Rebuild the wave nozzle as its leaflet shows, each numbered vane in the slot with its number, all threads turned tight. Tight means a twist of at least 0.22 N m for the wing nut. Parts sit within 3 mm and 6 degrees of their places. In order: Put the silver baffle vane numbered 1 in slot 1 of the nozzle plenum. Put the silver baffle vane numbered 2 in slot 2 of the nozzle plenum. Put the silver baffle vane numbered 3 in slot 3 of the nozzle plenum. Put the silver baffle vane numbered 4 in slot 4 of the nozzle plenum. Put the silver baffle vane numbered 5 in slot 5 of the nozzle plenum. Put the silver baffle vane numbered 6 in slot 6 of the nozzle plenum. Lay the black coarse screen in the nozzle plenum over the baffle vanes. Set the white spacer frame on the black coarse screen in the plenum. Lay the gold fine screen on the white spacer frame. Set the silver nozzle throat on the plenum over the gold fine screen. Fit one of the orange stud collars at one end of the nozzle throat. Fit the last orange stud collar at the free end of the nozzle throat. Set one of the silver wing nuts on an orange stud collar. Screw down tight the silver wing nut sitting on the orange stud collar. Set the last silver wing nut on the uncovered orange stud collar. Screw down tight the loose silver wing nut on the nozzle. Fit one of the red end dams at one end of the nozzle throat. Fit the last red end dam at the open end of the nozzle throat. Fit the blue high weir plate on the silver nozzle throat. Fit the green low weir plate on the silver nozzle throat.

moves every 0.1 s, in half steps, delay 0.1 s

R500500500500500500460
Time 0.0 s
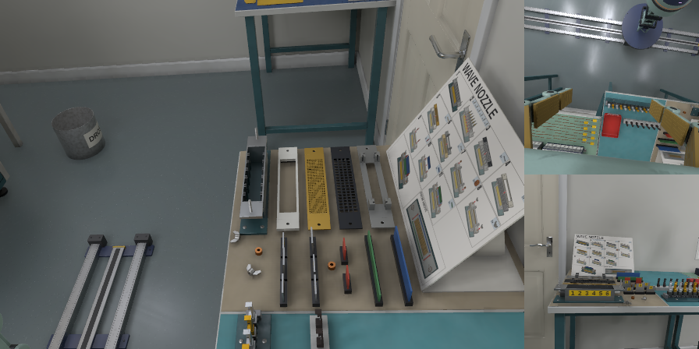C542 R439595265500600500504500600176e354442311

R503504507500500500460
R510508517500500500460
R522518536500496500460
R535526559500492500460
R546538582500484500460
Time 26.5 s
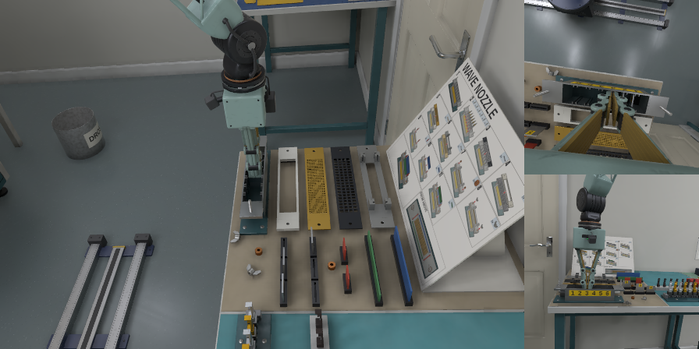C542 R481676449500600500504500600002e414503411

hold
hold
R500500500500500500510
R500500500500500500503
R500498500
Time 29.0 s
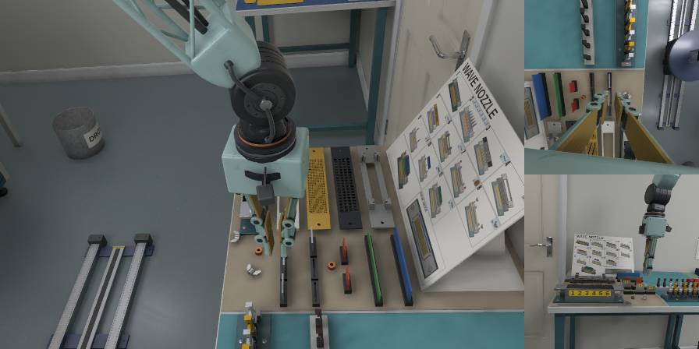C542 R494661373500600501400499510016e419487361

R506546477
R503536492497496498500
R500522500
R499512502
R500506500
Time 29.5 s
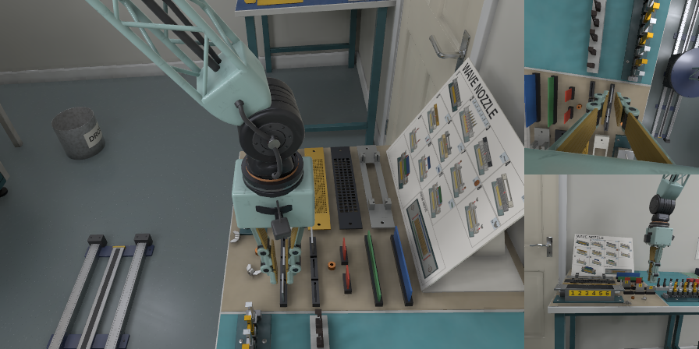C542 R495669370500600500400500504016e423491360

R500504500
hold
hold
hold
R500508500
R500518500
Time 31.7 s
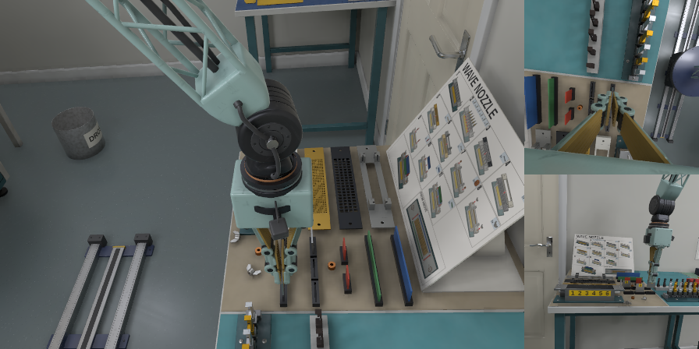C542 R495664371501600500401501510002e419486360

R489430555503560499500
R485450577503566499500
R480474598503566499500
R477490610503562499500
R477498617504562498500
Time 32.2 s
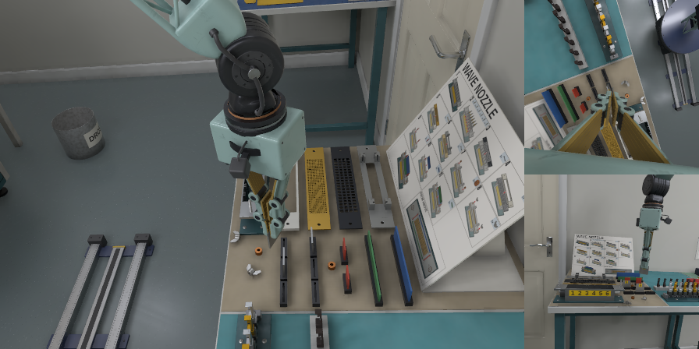C542 R491650392504600501423502564002e410479371

R477500617505562496500
R476500614505560496500
R476500611507558497500
R476500611506558499500
R476500607506558499500
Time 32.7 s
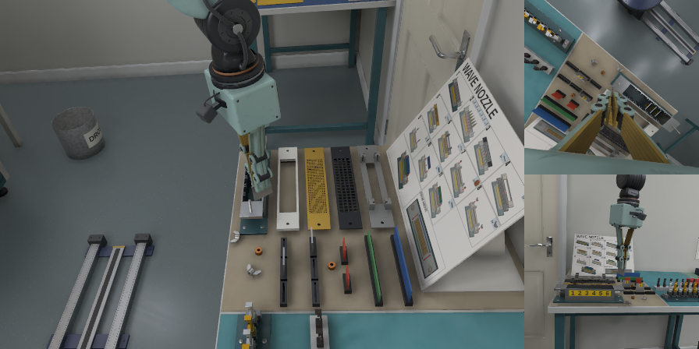C542 R486650418507600500462502593002e405480389

R478502601504552498500
R481508589505546496500
R485526569504534498500
R490544547504522498500
R496546524
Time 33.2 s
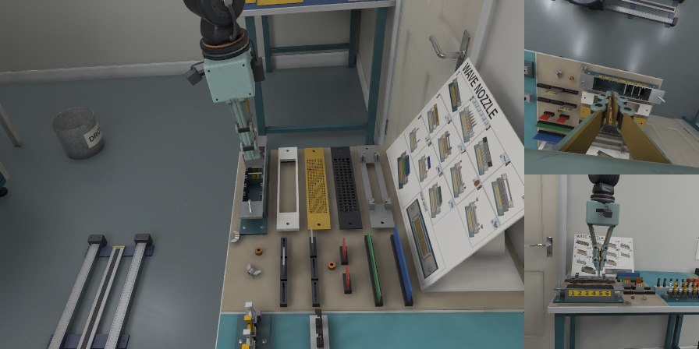C542 R481655441509600498503501600002e403485403

R498534506
R500522500
R501514498502500501500
R500506500
R500502500
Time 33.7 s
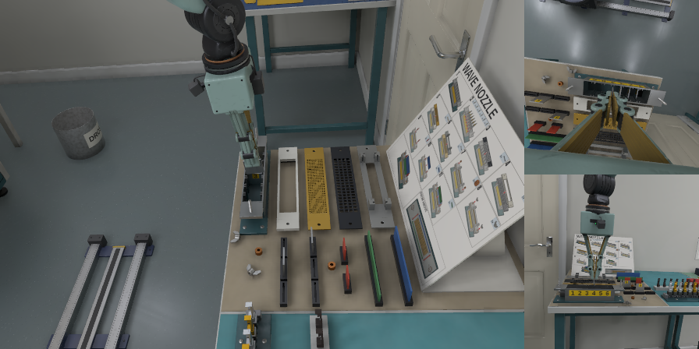C542 R481661442509600500504500600002e405488404

R500502500
hold
hold
R498504499
R496508499
R496512499
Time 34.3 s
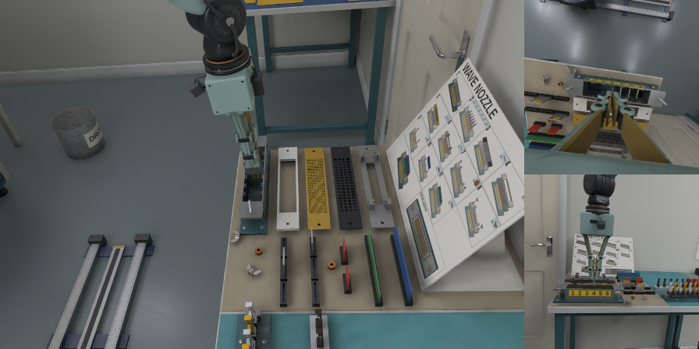C542 R480662442509600500504500600002e406488405

R497512501499500502500
R503514499499500509500
R507518500499500516500
R507526500500500514500
R504532501
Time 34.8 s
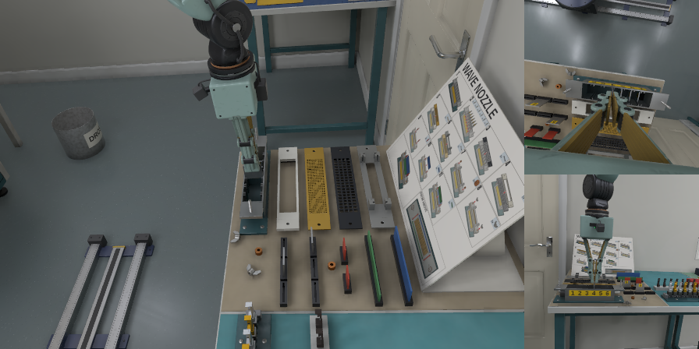C542 R481665442501600498504501600002e411495405

R500538500
R498536499501500498500
R500532500
R500526500
hold
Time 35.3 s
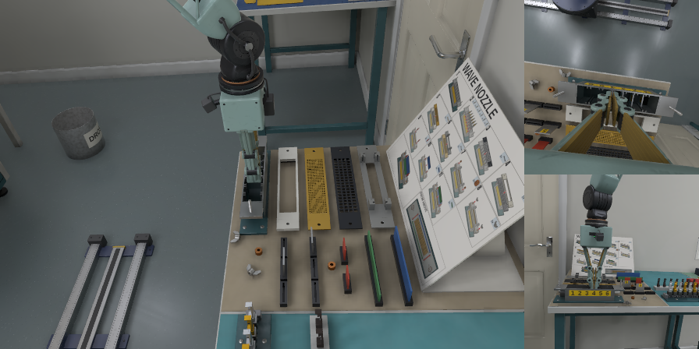C542 R481675442500600499504501600002e414500407

R500504500
hold
hold
R500500500500500500510
R500500500500500500503
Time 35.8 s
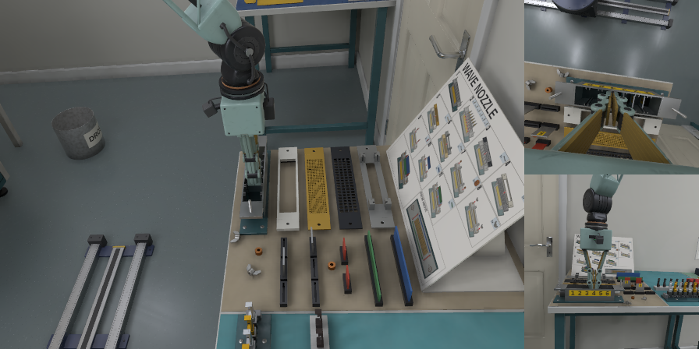C542 R481675442500600499504501600002e414500407

R500498500
R500486500
R501472498
R503454495500494500500
R507446490500486500508
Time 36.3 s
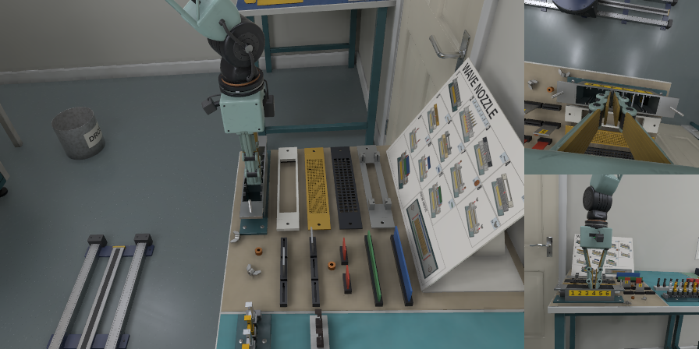C542 R481672442500600499504501600008e412497406

R518454476500472500500
R527472463500456500500
R538492446501442503500
R543498435501432503500
R548500429500428500500
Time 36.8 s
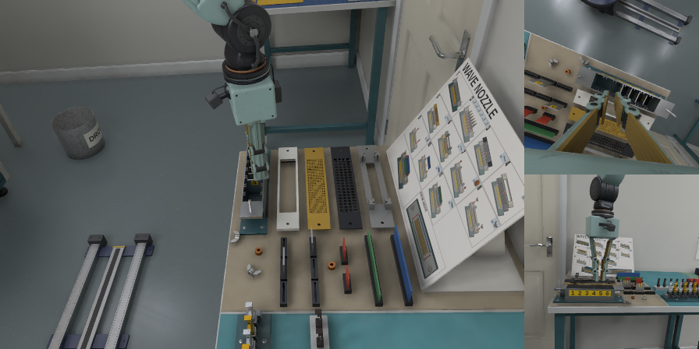C542 R487663433500600500468500595016e414494397

R550502430500428500500
R548500431498428499500
R550500430498428499500
R547500430499428497500
R548500431499430497500
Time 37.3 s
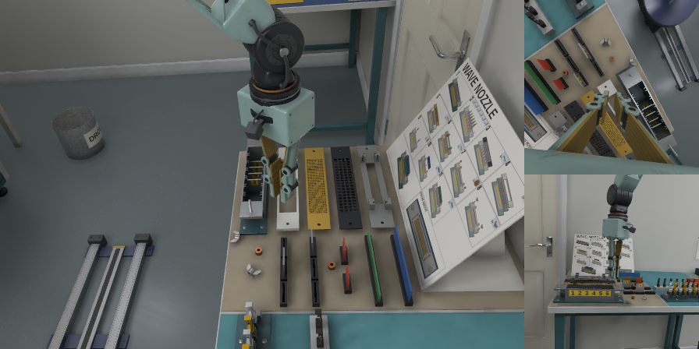C542 R501663413500600500414500551016e421497385

R544502438498436499500
R541502443498442499500
R536502450498456499500
R530506455498468499500
R519514472499482497500
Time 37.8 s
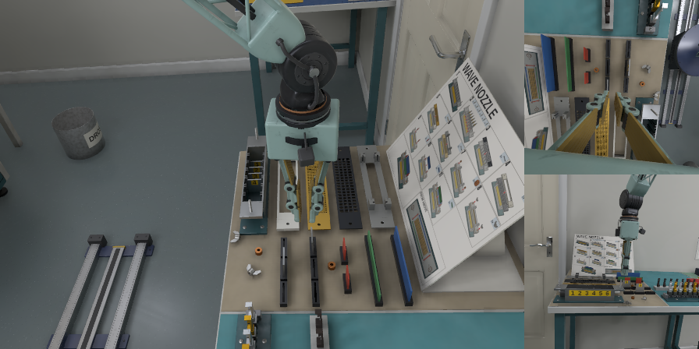C542 R510664400499600500400499510016e426501377

R509522487
R501522496
R500514500
R499508502
hold
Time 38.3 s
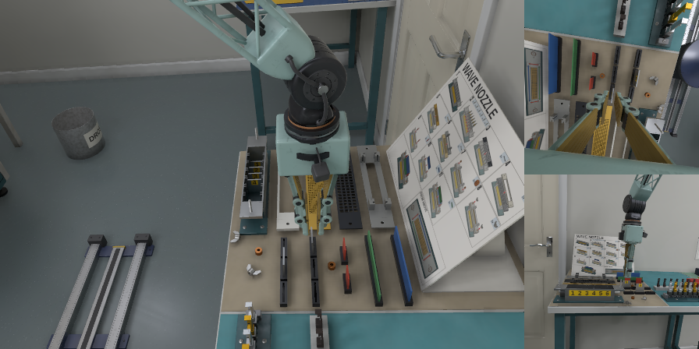C542 R512668397500600500400500504016e428503376

hold
hold
R500508500
R500518500
R497528501
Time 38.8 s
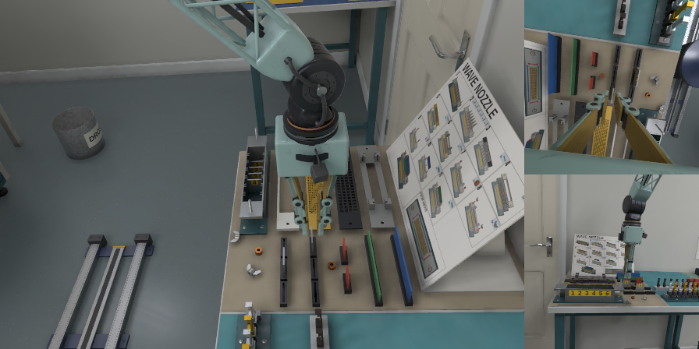C542 R512670397500600500400500504016e429504376

R497532501
R497526501500500500500
R500518500500500500484
R500508500
hold
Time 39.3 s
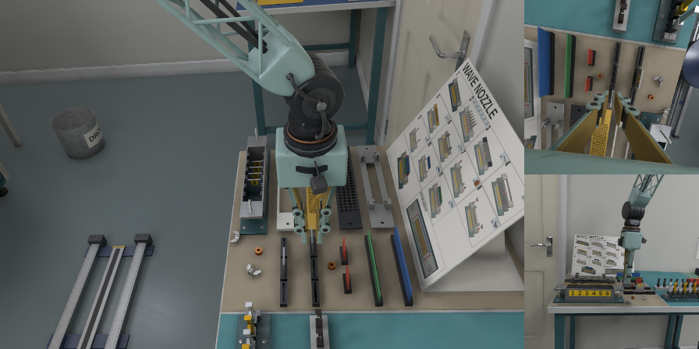C542 R511676397500600500400500504007e431507377

hold
hold
hold
R500496500
R500486500
R499472502500502500500
